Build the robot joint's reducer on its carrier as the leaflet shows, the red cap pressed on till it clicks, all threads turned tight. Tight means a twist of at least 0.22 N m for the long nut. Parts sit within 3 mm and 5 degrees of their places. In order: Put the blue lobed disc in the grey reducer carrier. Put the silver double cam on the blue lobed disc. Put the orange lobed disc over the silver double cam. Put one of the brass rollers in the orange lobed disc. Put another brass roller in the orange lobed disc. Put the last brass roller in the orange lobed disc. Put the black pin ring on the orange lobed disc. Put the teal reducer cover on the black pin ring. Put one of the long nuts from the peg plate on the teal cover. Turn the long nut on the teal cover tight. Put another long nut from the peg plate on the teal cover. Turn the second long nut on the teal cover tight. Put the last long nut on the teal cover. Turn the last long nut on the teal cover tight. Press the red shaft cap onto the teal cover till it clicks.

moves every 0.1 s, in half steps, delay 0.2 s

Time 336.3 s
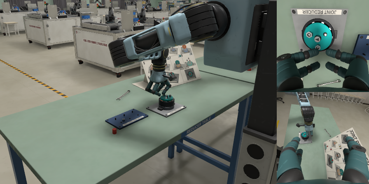C522 R563545577424557469449479583111t519434631i519566631m481566631r481434631e668548567 L522617529500600501428501431014t519514609i519484610m481486609r481514609e486548462

L523500521i500504498
L503498527i500502499
L494498528
L495498525t500497499i500499500
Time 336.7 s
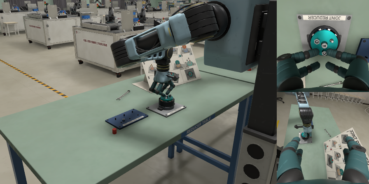C522 R564545577424557469449479583111t519434631i519566631m481566631r481434631e668548567 L527618529500600500428500431014t519515610i519485609m481486609r481514609e487549465

L483500499t500495498
L470498472t500496498e478488469
L471498464
L488498470t500501500
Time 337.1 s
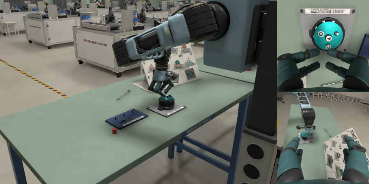C522 R563545577425558469449479584111t519434631i519566631m481566631r481434631e668548567 L525618533500600500428500431014t519515610i519485609m481486609r481514609e488549467

L505500478i500501500
L516500480
L518500488500490500500
L518498495500478500500i500504499
